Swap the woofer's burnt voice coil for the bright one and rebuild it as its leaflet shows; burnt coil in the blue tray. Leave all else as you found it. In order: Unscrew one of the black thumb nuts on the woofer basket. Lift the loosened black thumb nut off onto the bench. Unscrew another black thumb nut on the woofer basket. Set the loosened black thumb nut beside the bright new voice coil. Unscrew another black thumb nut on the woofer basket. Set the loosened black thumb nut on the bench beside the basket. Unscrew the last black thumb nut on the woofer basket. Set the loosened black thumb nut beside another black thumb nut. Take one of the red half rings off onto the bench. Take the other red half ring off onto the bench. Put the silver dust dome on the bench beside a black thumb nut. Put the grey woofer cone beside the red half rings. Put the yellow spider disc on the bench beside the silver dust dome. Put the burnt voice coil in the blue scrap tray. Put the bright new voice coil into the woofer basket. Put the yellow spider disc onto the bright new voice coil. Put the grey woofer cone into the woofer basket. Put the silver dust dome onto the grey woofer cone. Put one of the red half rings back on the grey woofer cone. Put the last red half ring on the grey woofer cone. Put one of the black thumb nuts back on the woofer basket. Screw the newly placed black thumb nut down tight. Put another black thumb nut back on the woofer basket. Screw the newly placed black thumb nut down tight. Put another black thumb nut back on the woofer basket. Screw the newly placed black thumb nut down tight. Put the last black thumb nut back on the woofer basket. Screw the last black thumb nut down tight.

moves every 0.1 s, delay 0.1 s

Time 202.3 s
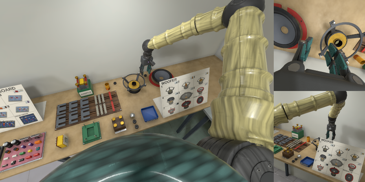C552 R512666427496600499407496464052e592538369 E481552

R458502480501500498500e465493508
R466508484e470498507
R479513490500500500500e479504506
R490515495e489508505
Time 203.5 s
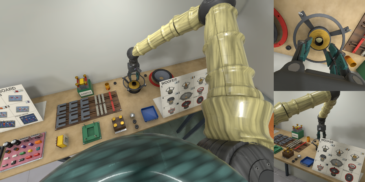C552 R491677417500600500407500464055e571541375 E481552

R500531499e492520506
R499526500e491516505
R499519500e494511503
R500512499e496508502
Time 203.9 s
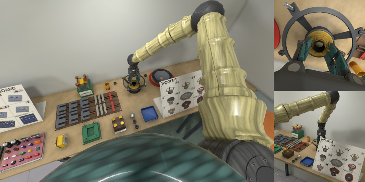C552 R491688417500600500407500465055e568547377 E481552

R500505499e499504501
hold
R500499500
R500500500500500500485
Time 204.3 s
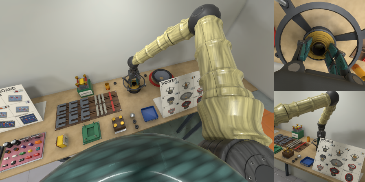C552 R491692417500600500406500465055e567549377 E481552

hold
hold
hold
hold
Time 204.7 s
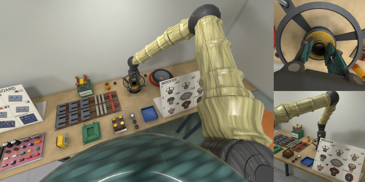C552 R491692417500600500406500465043e567549377 E481552

R500500499500500500496
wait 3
R499489500
R499477500
R500464500e510479494
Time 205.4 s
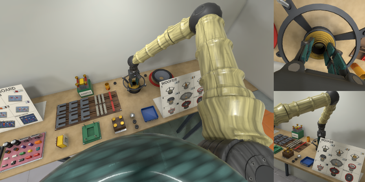C552 R491689417499600500406499465043e568548377 E481552

R500455498e514474491
R499449495e514469489
R498451490e513469488
R496461477e510472489
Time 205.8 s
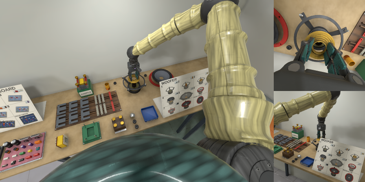C552 R491666415499600500407499465043e575533372 E481552

R494474464e506475490
R493489455e500479492
R492500449e494484495
R492507447e490488497
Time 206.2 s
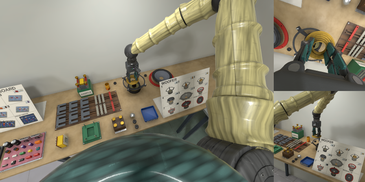C552 R489660400500600501406500465043e576525369 E481552

R492511448e486491499
R493517450e482497502
R493524454e477502505
R494534462e474512509
